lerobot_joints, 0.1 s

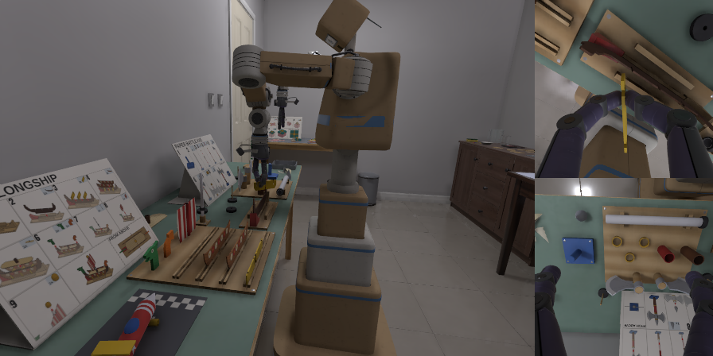R joints 144 52 -131 127 -75 26 67, 307 -352 314, 0 0 -100, 0 100 0, 126, tips 0 -74 146, 0 74 147. L joints 96 21 -112 116 -69 -4 -49, 313 170 141, -1 -1 -100, 61 -79 0, 0, tips 0 7 145, 0 -6 146. Torso joints 537. Base. Camera 113 1166 423, 17 -95 -25, -98 -18 2
{"right_j1.pos": 143.8, "right_j2.pos": 52.1, "right_j3.pos": -131.0, "right_j4.pos": 127.3, "right_j5.pos": -74.9, "right_j6.pos": 25.8, "right_j7.pos": 67.4, "right_grip.pos": 100, "right_thumb_x.pos": 0.0, "right_thumb_y.pos": -74.4, "right_thumb_z.pos": 146.1, "right_index_x.pos": 0.0, "right_index_y.pos": 73.7, "right_index_z.pos": 146.7, "left_j1.pos": 96.3, "left_j2.pos": 21.0, "left_j3.pos": -112.2, "left_j4.pos": 116.0, "left_j5.pos": -69.0, "left_j6.pos": -3.7, "left_j7.pos": -49.3, "left_grip.pos": 0, "left_thumb_x.pos": 0.0, "left_thumb_y.pos": 6.9, "left_thumb_z.pos": 145.2, "left_index_x.pos": 0.0, "left_index_y.pos": -6.3, "left_index_z.pos": 146.2, "t1.pos": 537.0, "forward.pos": 0.0, "left.pos": 0.0, "turn_left.pos": 0.0}

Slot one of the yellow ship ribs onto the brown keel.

{"right_j1.pos": 143.9, "right_j2.pos": 52.2, "right_j3.pos": -131.0, "right_j4.pos": 127.3, "right_j5.pos": -74.9, "right_j6.pos": 25.8, "right_j7.pos": 67.4, "right_grip.pos": 100, "right_thumb_x.pos": 0.0, "right_thumb_y.pos": -74.4, "right_thumb_z.pos": 146.1, "right_index_x.pos": 0.0, "right_index_y.pos": 73.6, "right_index_z.pos": 146.8, "left_j1.pos": 95.6, "left_j2.pos": 14.4, "left_j3.pos": -111.9, "left_j4.pos": 109.6, "left_j5.pos": -68.5, "left_j6.pos": -1.9, "left_j7.pos": -57.7, "left_grip.pos": 0, "left_thumb_x.pos": 0.0, "left_thumb_y.pos": -12.0, "left_thumb_z.pos": 134.5, "left_index_x.pos": 0.0, "left_index_y.pos": 23.1, "left_index_z.pos": 127.5, "t1.pos": 536.9, "forward.pos": 0.0, "left.pos": -0.2, "turn_left.pos": 0.0}
